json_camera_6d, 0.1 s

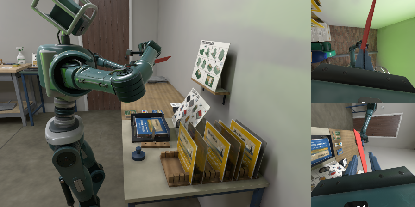R -69 -233 1006, -27 -4 96, -24 -96 -11, 33. L -97 -237 1250, 43 -1 -90, -24 -97 -10, 2. Base. Camera 651, 4 -94 -34
{"right": {"position": [-0.069, -0.233, 1.006], "rotation": [-0.933, 0.264, -0.245, -0.244, -0.963, -0.112], "gripper": 0.033}, "left": {"position": [-0.097, -0.237, 1.250], "rotation": [0.873, -0.258, 0.413, -0.237, -0.966, -0.103], "gripper": 0.002}, "base": [0.000, 0.000, 0.000]}

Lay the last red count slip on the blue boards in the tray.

{"right": {"position": [-0.068, -0.233, 1.005], "rotation": [-0.933, 0.264, -0.244, -0.243, -0.963, -0.113], "gripper": 0.033}, "left": {"position": [-0.096, -0.238, 1.248], "rotation": [0.874, -0.259, 0.412, -0.238, -0.966, -0.101], "gripper": 0.000}, "base": [0.001, 0.000, 0.103]}
